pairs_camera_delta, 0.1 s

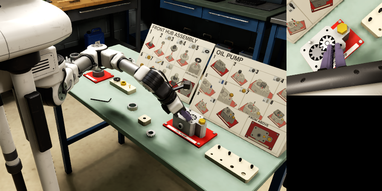R 173 82 1099, 63 59 51, 20 50 -84, 6. Base. Camera 717, 1 -86 -51

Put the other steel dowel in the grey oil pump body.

position x=+0 y=+1 z=+1 grip=+11 | base forward=+0 left=+0 turn_left=+0.0
